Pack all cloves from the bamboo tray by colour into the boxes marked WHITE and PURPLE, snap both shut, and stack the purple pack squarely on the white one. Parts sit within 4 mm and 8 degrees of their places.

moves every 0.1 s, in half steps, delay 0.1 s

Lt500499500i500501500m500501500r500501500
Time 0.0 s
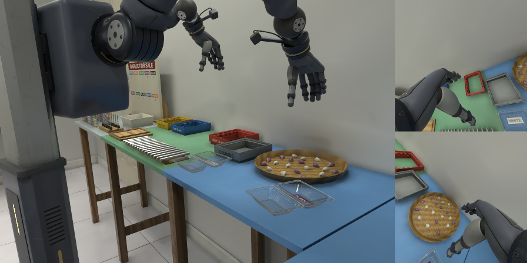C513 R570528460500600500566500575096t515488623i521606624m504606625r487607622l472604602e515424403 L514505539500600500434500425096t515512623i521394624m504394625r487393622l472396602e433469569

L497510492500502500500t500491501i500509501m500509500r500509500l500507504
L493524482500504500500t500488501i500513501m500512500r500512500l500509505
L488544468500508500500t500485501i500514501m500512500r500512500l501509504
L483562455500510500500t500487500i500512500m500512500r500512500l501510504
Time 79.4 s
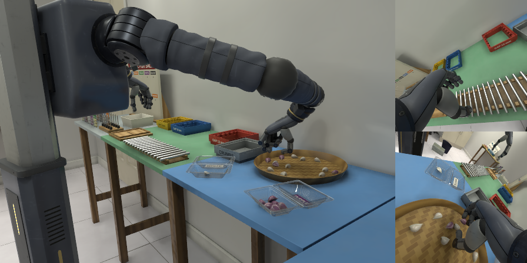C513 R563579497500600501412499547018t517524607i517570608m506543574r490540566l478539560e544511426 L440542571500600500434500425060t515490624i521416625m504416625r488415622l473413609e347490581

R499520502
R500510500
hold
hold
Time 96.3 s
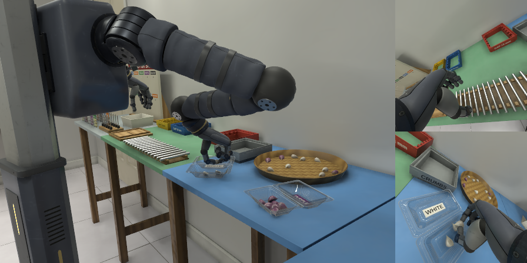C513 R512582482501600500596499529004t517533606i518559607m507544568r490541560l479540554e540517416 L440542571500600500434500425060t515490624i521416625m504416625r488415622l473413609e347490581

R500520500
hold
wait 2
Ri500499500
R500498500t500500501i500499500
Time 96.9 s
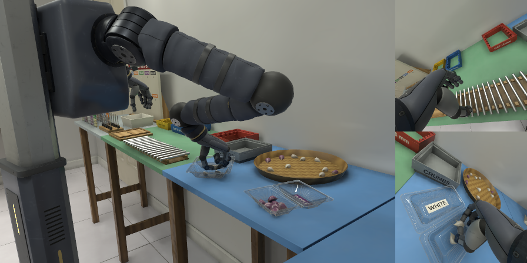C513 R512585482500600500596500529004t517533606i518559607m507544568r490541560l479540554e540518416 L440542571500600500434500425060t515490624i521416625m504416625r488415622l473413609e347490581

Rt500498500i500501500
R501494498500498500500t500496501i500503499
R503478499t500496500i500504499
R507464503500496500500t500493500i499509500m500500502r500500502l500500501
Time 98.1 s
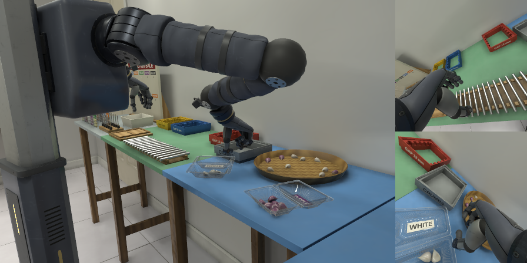C513 R531573492500600499576500564019t517523607i517571607m507543573r491540565l478539559e542501405 L440542571500600500434500425060t515490624i521416625m504416625r488415622l473413609e347490581

R554500522500464500500
R550500520500464500500
R549500517500462500500
R546500514500462500500
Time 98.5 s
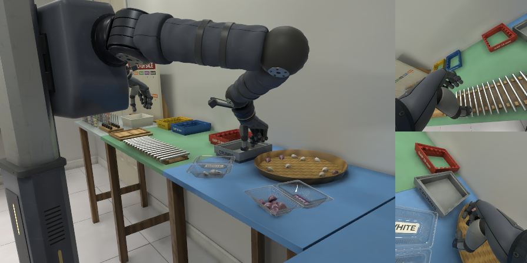C513 R544573498500600499552501585019t517523607i517571607m507543574r491540566l479539560e542496402 L440542571500600500434500425060t515490624i521416625m504416625r488415622l473413609e347490581

R544500510502462501500
R541500507502462501500
R539500502501462498500
R537500501501462498500
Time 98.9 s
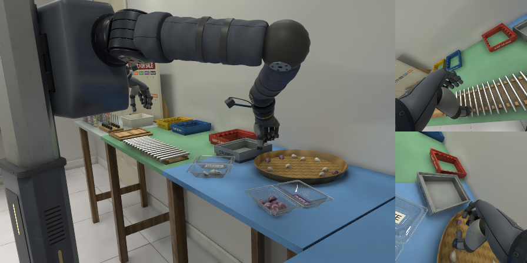C513 R553573500499600500530500596019t517523607i517571607m507543574r491540566l479539560e543494403 L440542571500600500434500425060t515490624i521416625m504416625r488415622l473413609e347490581

R534500497500464500500
R529500493500462500500
R526498490500462500500
R525500487500462500500
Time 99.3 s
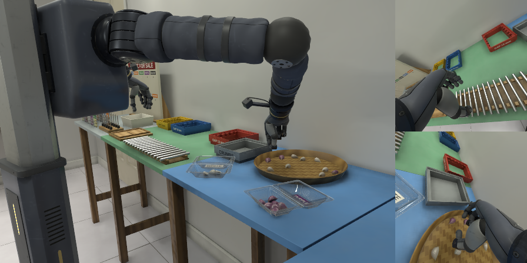C513 R560573500500600500502500600019t517523607i517571607m507543574r491540566l479539560e544493405 L440542571500600500434500425060t515490624i521416625m504416625r488415622l473413609e347490581

R522500484500462500500
R519500482500462500500
R520500480500462500500
R519502478500462500500
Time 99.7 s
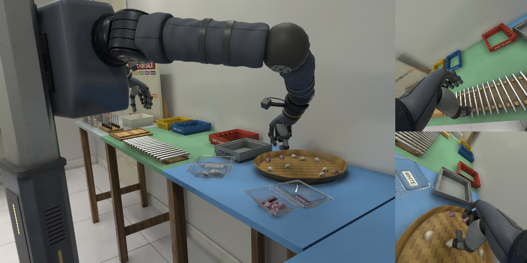C513 R565573496500600500474500597019t517523607i517571607m507543574r491540566l479539560e544495407 L440542571500600500434500425060t515490624i521416625m504416625r488415622l473413609e347490581

R517508477500462500500e506506522
R515516476500464500500
R513526480501468498500
R510536482500474500500
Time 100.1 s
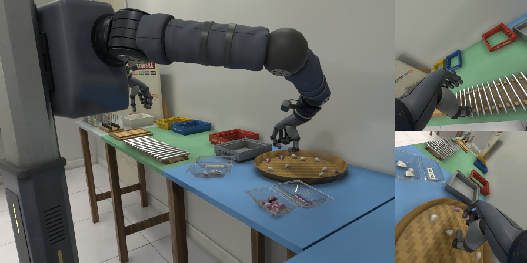C513 R569575491500600500448500586019t517523607i517571607m507543574r491540566l479539560e545497411 L440542571500600500434500425060t515490624i521416625m504416625r488415622l473413609e347490581

R507534490500484500500
R502528495
R499518497
R500508500
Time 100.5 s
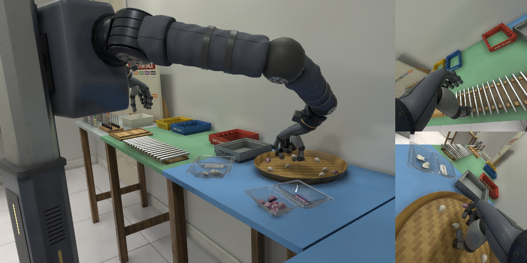C513 R571582489500600500437500578019t517523607i517571607m507543574r491540566l479539560e545502416 L440542571500600500434500425060t515490624i521416625m504416625r488415622l473413609e347490581

R500502500
hold
hold
R500514500t500505500i500496501
R500526500
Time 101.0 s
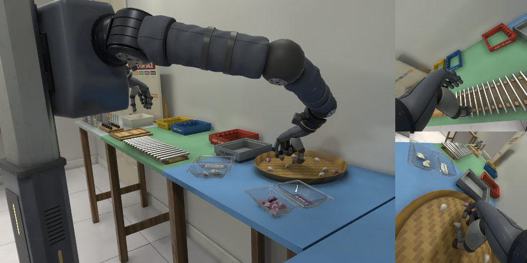C513 R571583488500600500438500578019t517523607i517571607m507543574r491540566l479539560e545502416 L440542571500600500434500425060t515490624i521416625m504416625r488415622l473413609e347490581

R500528500i500495500
R500518500i500495500
R500510500t500501500i501495500
Rt500502499i500495500
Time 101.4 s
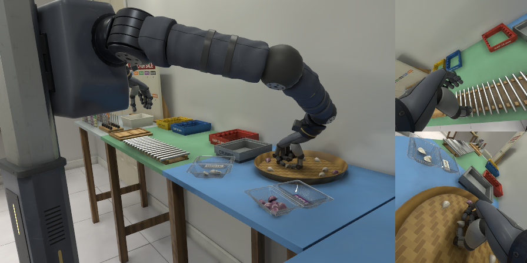C513 R571588489500600500438500578011t517528607i518565608m507543574r491540566l479539560e545505418 L440542571500600500434500425060t515490624i521416625m504416625r488415622l473413609e347490581

Rt500503500i500495501
Rt500504500i500495500
Ri500496500
Rt500500499i500499500
